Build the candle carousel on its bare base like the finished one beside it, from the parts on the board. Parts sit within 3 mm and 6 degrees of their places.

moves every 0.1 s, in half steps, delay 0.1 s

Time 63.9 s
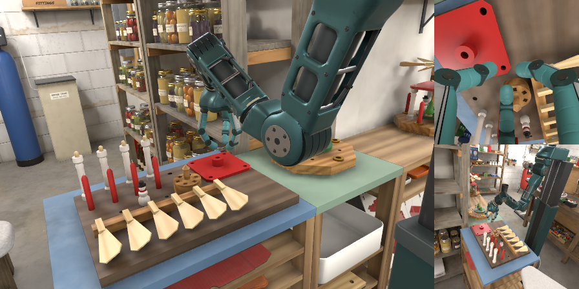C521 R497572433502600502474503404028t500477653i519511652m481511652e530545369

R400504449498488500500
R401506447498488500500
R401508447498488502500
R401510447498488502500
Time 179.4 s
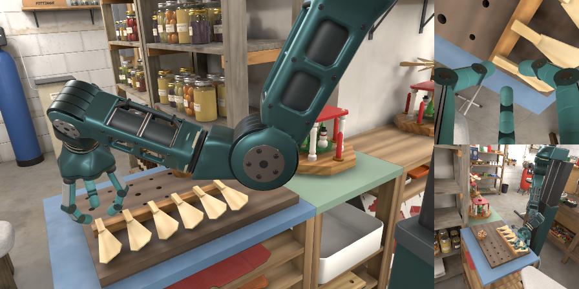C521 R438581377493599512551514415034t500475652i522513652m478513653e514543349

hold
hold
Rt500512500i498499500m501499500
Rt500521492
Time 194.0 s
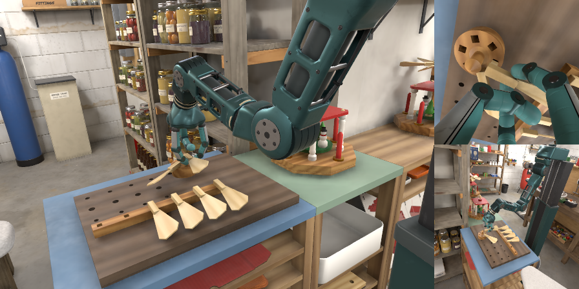C521 R477583438498600502541503409022t500529606i513508653m489507653e527543373

R498504496502496496500
R498504498502496496500
R500512498500496496500
R500518500496498496500
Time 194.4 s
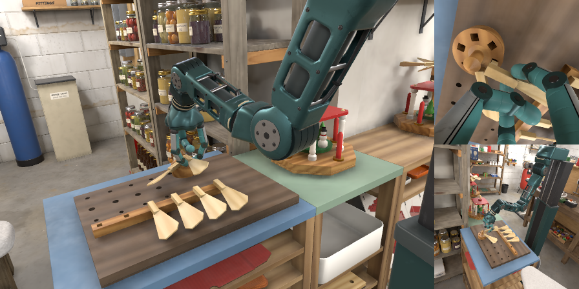C521 R477584438501600503543503410022t500529606i513508653m489507653e526543372

R500522500494500497500
R500522500494502499500
R498514498498506498500
R496504498500512500500
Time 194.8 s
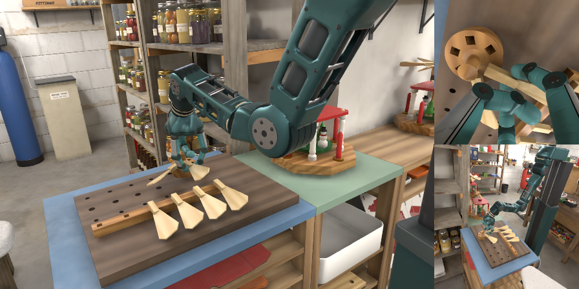C521 R477588438503600500544498410022t500529606i513508653m489507653e526543373

R492500497500520500500
R488500497500528500500
R486500498500532500500
R486500498500534500500
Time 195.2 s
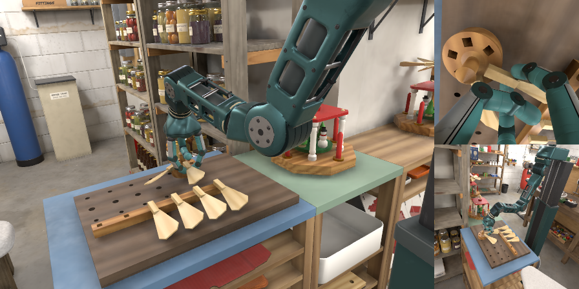C521 R475589437503600499531498405022t500529606i513508653m489507653e524542374

R486500498500536500500
R486500500500536500500
R486500500500536500500
R486500502500536500500
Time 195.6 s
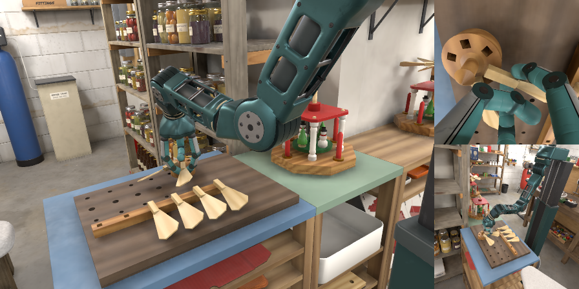C521 R472589437502600498505498400022t500529606i513508653m489507653e519540375

R484500502500536500500
R484498504500536500500
R486498504500536500500
R486500504500534500500
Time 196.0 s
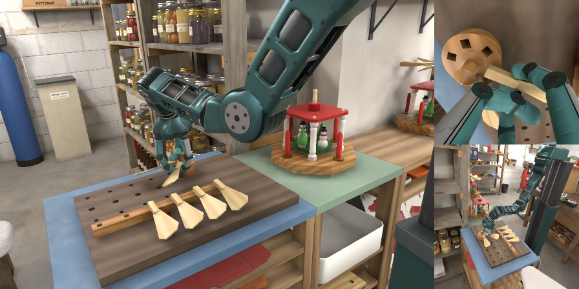C521 R469589437502600498478498403022t500529606i513508653m488507653e513536378

R487500506500534498500
R487498508498536500500
R487500508498534500500
R489500507500530500500
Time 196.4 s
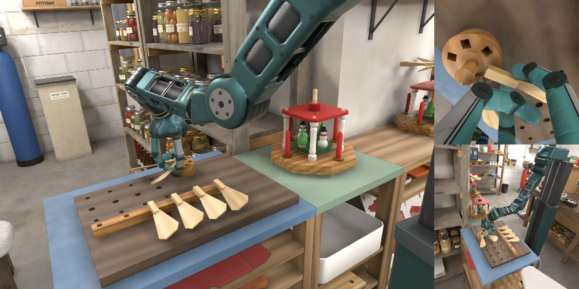C521 R466589438501600497453498412022t500529606i513508653m488507653e507531382

R492498505500524500500
R496498502500516500500
R498500502500508500500
hold
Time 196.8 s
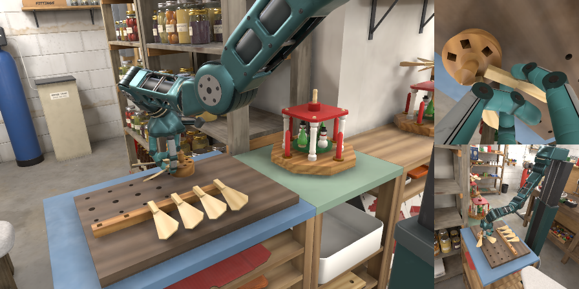C521 R464589439501600497438498422022t500529606i513508653m488507653e503526385

hold
hold
Ri506504500m494503499
Ri508504499m493504499
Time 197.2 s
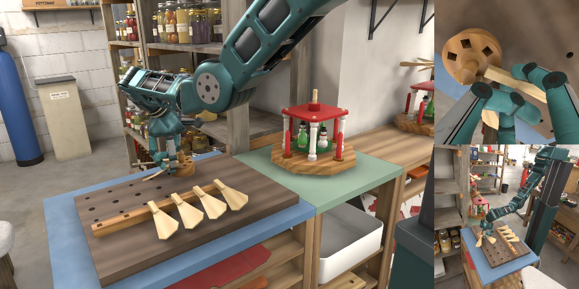C521 R464589439501600497437498422022t500529606i513508653m488507653e503526385

Rt500500499m493504499
Rt500500498i506504500m491505500
Rt500500499i502501501m495503501
Ri500500501m498501500
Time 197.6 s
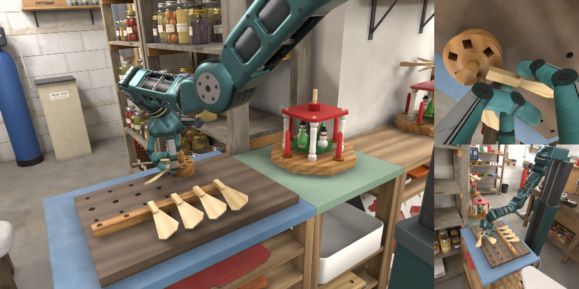C521 R464589439501600497437498422034t500529605i521512653m480512652e503526385

Rt500500501i499499500
Rt500500502
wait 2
R500482500
R500464498
R499464492500494500500
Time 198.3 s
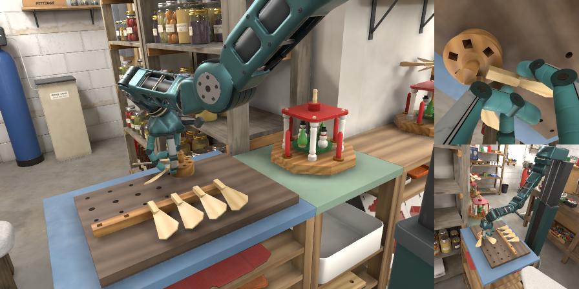C521 R464587439501600497437498422035t500529607i520512653m479512652e503526385

R500474482502486498500
R501486470502478498500
R497494460504472498500
R497496458504470500500
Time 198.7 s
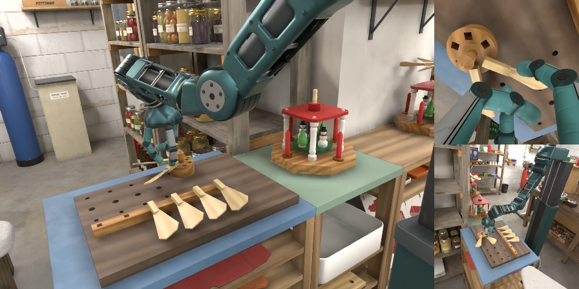C521 R464581436501600498445499417035t500529607i520512653m479512652e505529381

R499496458504470500500
R501496458504468500500
R499496456504468498500
R499498454504468500500
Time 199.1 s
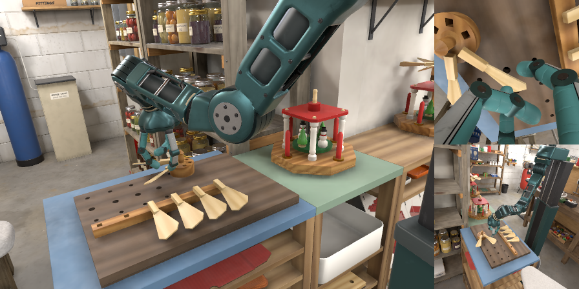C521 R464580427502600502465503406035t500529607i520512653m479512652e510536373

R497500454504466500500
R499502452504466500500
R498504450504464500500
R498506450504464502500
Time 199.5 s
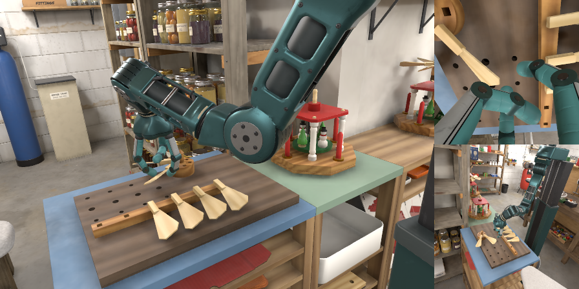C521 R463580417502600506489506401035t500529607i520512653m479512652e516542365

R496506450504464502500
R496506450504464502500
R497508452504464502500
R499508454502466502500
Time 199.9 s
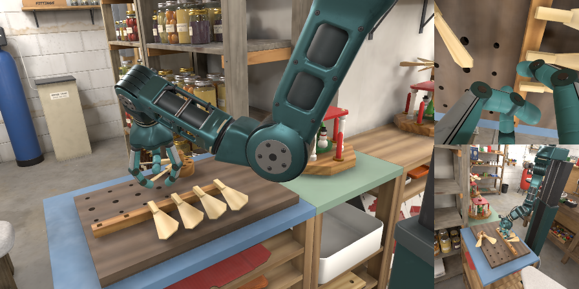C521 R462581406499600510517510402035t500529607i520512653m479512652e524546358

R499508454502466502500
R499508456502468502500
R497510460502470502500
R497518472502478502500
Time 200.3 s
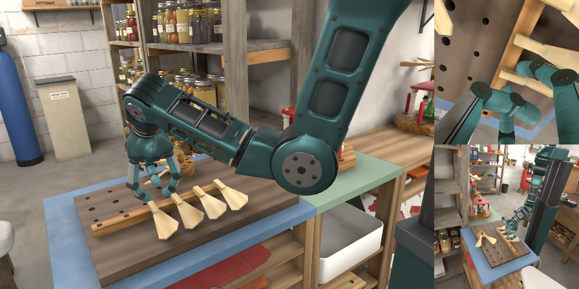C521 R462583396495599511541512410035t500529607i520512653m479512652e531549353

R498528482502486502500
R501534490
R500534498
R500522500
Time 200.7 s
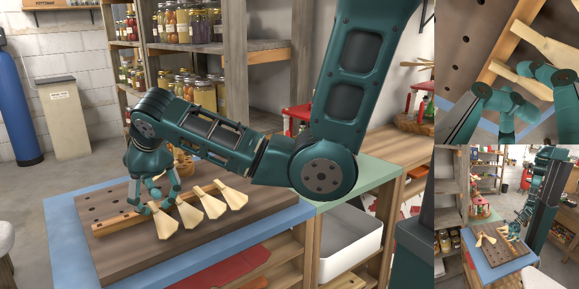C521 R462588391493599512551514415035t500529607i520512653m479512652e536550350

hold
hold
hold
Ri492495500m508496501
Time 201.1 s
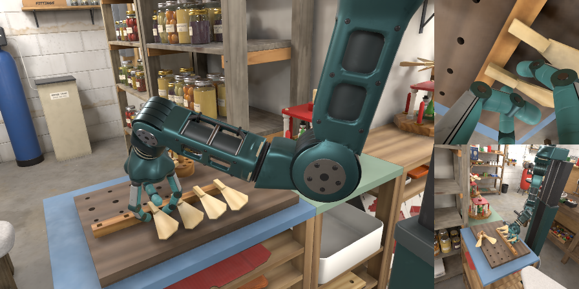C521 R462591391493599512551514415035t500529607i520512653m479512652e537550350

Ri491495499m508495500
Ri490494498m509495499
Ri489493496m511494496
Ri488493496m512493496
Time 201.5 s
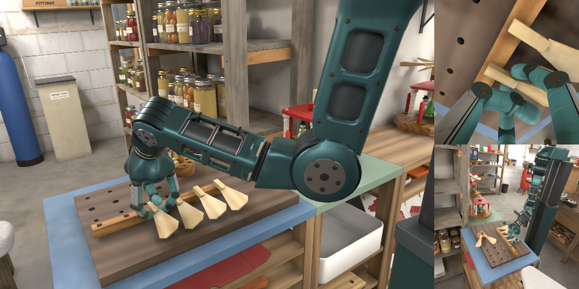C521 R462591391493599512551514415025t500529607i513508653m485508653e537550350

Ri489493495m511494496
Rm509495497
Ri488493494m508496497
hold
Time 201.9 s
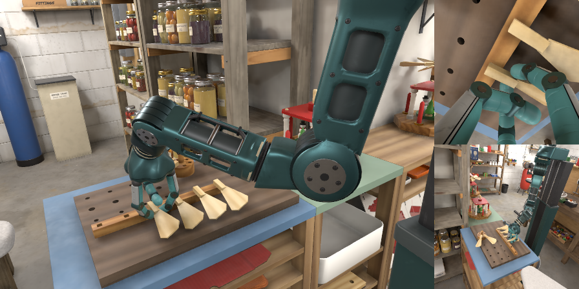C521 R462591391493599512551514415022t500529607i513507654m488507653e537550350

Rm508496496
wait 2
R500484500
R500468502
R503464510
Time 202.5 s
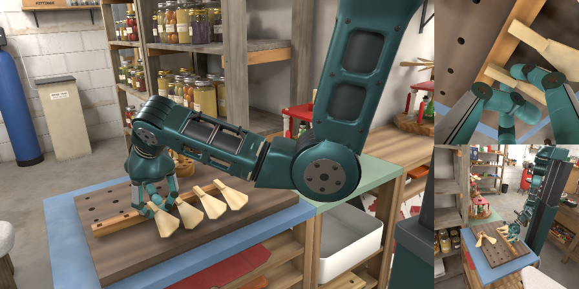C521 R462590391493599512551514415022t500529607i513507654m488507654e536550350

R506468519498502500500
R513478541496504498500
R517486564496504498500
R523492582496506498500
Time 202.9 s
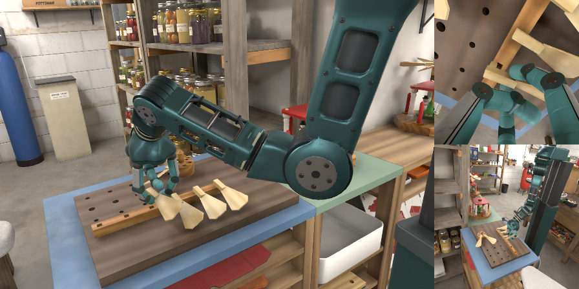C521 R463583396493599511550513414022t500529607i511507653m486508654e534549352

R526492592496508496500
R529490595494508497500
R529490595494506499500
R527492594496506498500
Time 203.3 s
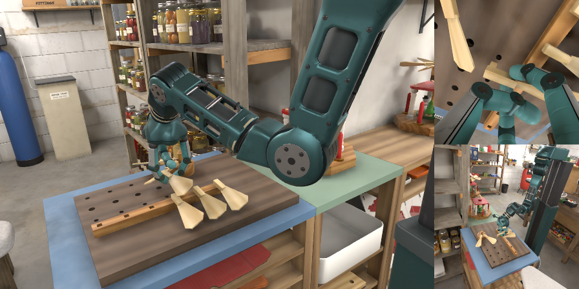C521 R469581415496600507545508411022t500529607i511507653m486508654e530548360

R526494592496506498500
R523496578496506498500
R517500560498506498500
R510508535
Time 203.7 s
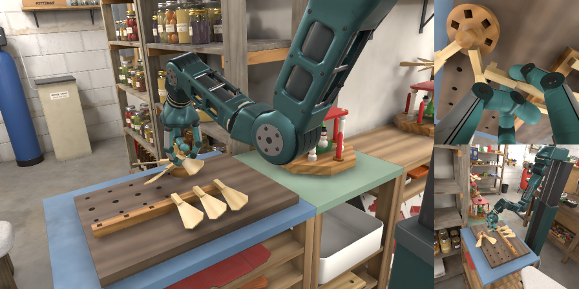C521 R474580434497600503542504409022t500529607i511507653m486508654e526544371

R506516515
R501512506
hold
R500500500
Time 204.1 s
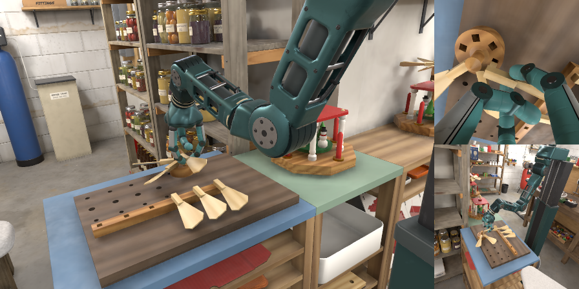C521 R475583439497600502540503409022t500529607i511507653m486508654e526543373

hold
hold
R500500500498504502500
R500502500496508504500
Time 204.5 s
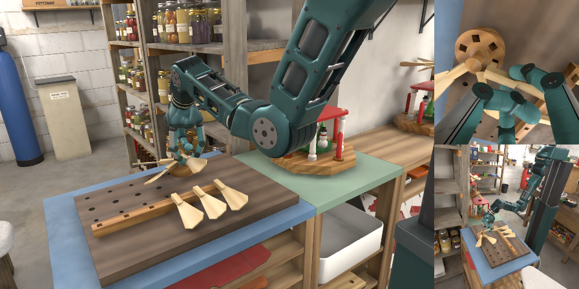C521 R475583439497600503540504409022t500529607i511507653m486508654e526543373

R502502500496510504500
R502502500498510504500
R502504498498508504500
R500504498498506504500
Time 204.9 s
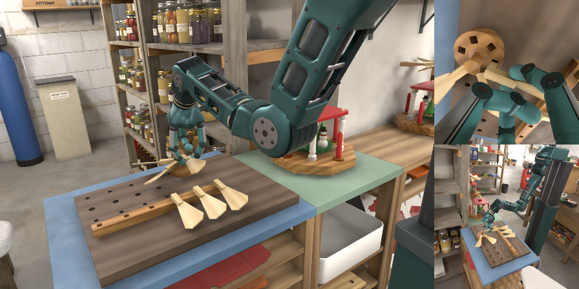C521 R476583439494600501534503406022t500529607i511507653m486508654e526543373

R500510500496504502500
R500518500494502499500
R500524500494500497500
R500522500496500496500
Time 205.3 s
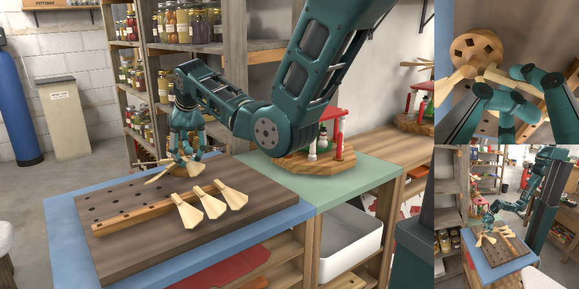C521 R476585439493600498531501405022t500529607i511507653m486508654e526543374

R498514498498506498500
R496504496498514500500
R493500495500524500500
R489500495500532500500
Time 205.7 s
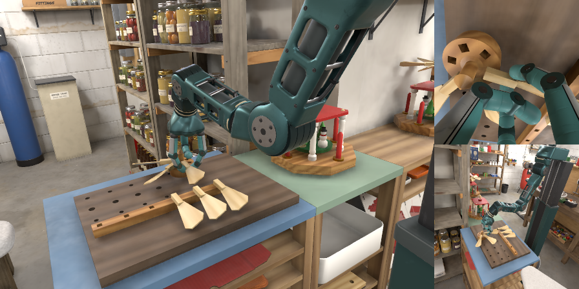C521 R475588438494600496526498404022t500529607i511507653m486508654e525542374

R485500496500536500500
R485500496500538498500
R486500498500538498500
R486500498500538500500
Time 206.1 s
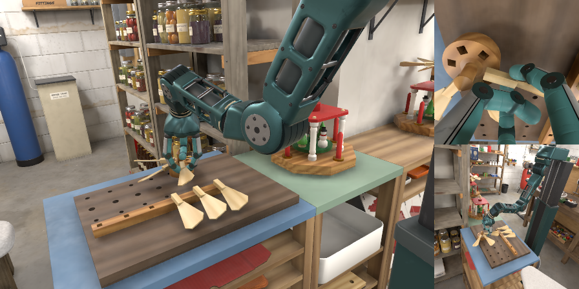C521 R473588437494600498501498400022t500529607i511507653m486508654e522541374

R486500500500538500500
R486500500500538500500
R486500502500540500500
R484500502500540500500
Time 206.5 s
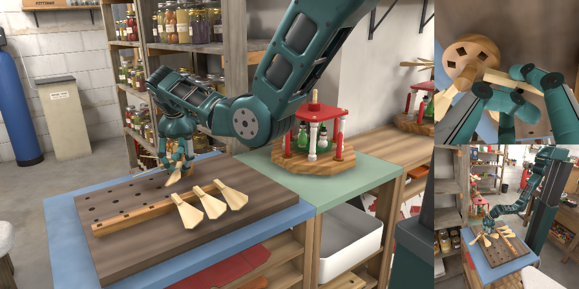C521 R470588437493600500472498404022t500529607i511506653m486508654e517539376

R484500504500538500500
R486500504498538500500
R489500505500538500500
R489500507500534500500
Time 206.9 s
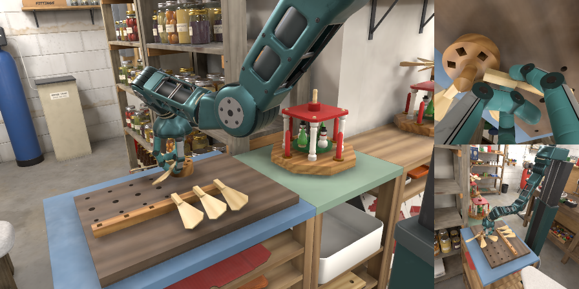C521 R466588438493600502446498416022t500529607i511506653m486508654e511534379

R491500505500526500500
R494500503500518500500
hold
hold
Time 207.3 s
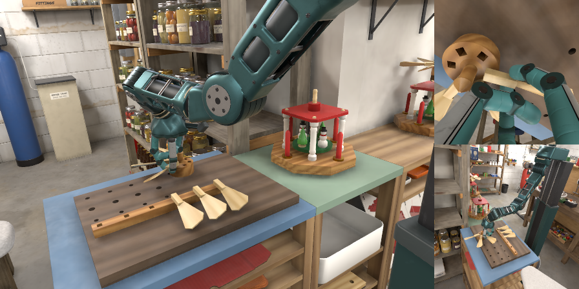C521 R464589439494600503430498429022t500529607i511506653m486508654e506530382

R500500502498500500500
hold
hold
Rt500500499i494496496m505497497
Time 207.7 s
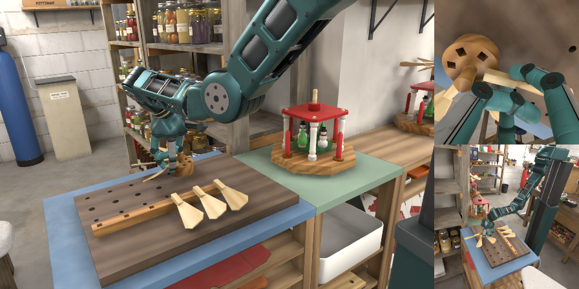C521 R464588439493600503429497430022t500529607i511506653m486508654e506530383

Ri507504499m492505500
Rm493504499
Ri507504499m493504499
Rt500500501i508505501m496502500
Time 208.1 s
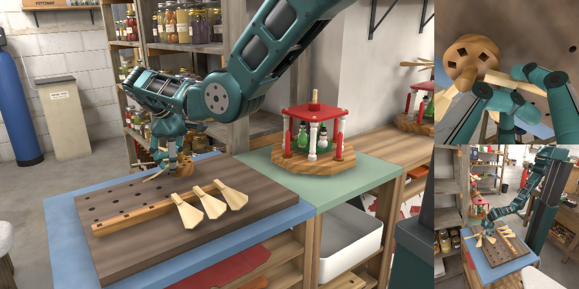C521 R464589439493600503429497430028t500529606i514508652m482510653e506530383

Ri504502501m499500500
hold
hold
hold
hold
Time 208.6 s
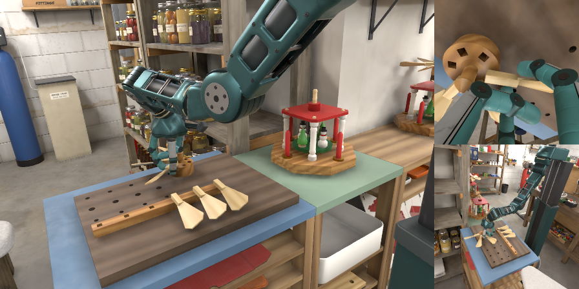C521 R464589439493600503429497430035t500529607i521512653m479512653e506530383

R500482498
R500464498
R501464494500494498500
R504476485502486498500
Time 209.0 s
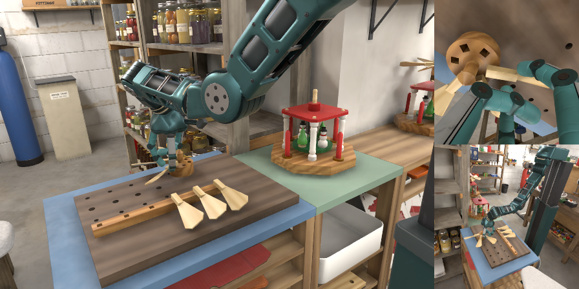C521 R464585439493600503429497430035t500529607i521512653m479512653e506530382

R505488477502478498500
R507496469502474496500
R508500467502470496500
R508500467502468496500
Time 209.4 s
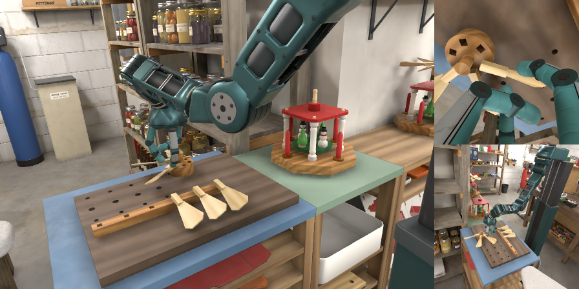C521 R465581434495600503440499420035t500529607i521512653m479512653e509534378

R508500467502468498500
R506500467504470498500
R506502467504470498500
R507502469502470498500
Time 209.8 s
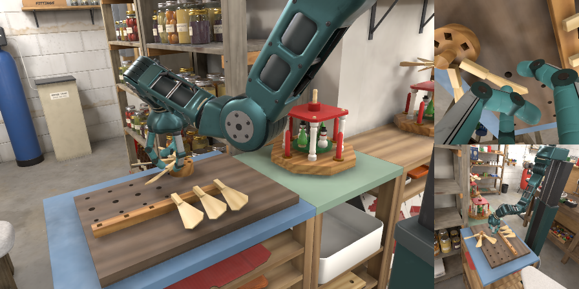C521 R467581427497600504460502408035t500529607i521512653m479512653e514539371

R508502467502468498500
R508502465504468498500
R510504463504466498500
R508504463504464498500
